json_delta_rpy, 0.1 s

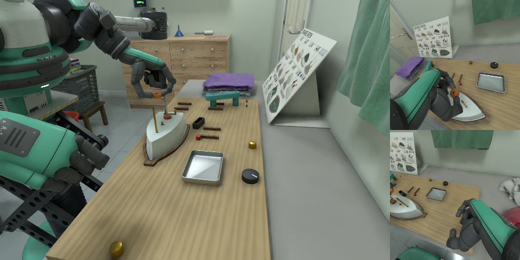R 418 -289 156, -17 57 -80, 98 1 -19, 19, tips 17 23 106, 17 71 107, 7 44 74, -10 40 66, -21 39 60. L 453 -28 164, 20 -23 -95, -76 -65 0, 10, tips 18 -29 107, 18 -63 109, 6 -45 64, -10 -43 57, -22 -42 51. Base. Camera 669 -533 364, -21 85 -48, 98 21 -4

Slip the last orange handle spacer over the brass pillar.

{"left": {"position": {"x": -1.0, "y": -3.0, "z": -5.8}, "grip": 0.00, "thumb": {"thumb_x": 0.2, "thumb_y": -1.0, "thumb_z": -1.0}, "index": {"index_x": -0.2, "index_y": 1.1, "index_z": -1.0}}}
